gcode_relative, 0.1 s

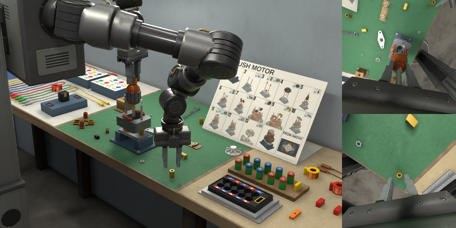R 342 -321 934, 0 0 -100, 87 -50 0, 30. L 381 -46 1131, 0 0 -100, -96 -28 0, 29. Base. Camera -480 -1361 1678, 57 72 -40, 79 -61 1

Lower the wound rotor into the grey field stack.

T2 G91 G1 X0.1 Y-0.3 Z-11.6 A0.0 B0.0 C0.0 S19.3
